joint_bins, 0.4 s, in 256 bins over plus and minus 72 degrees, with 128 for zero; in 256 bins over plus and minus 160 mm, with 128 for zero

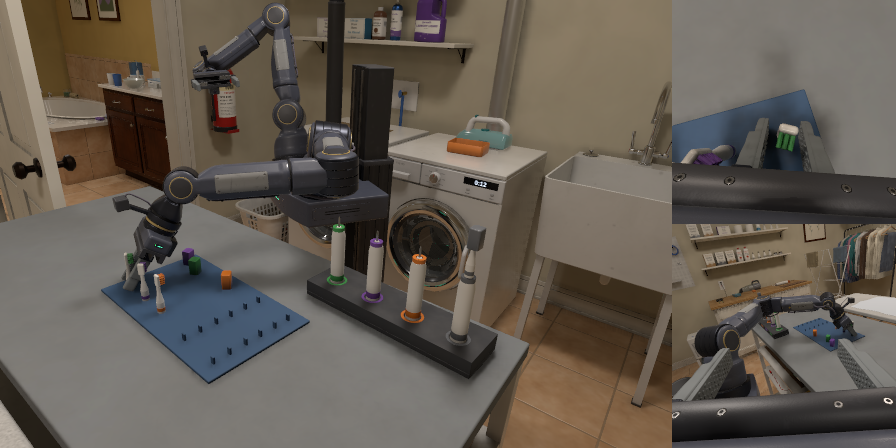R joints 23 2 6 119 59 94 59, 316 -117 334, -5 100 -7, 100 5 -8, 110. L joints 71 69 81 80 83 -56 17, 596 492 26, 55 6 -84, 10 -99 0, 31. Torso joints 522. Base. Camera 508 1372 502, -35 -85 -40, -93 36 3

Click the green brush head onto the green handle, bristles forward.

128 128 128 128 128 128 128 255 128 128 128 128 128 128 128 72 128 128 128 128
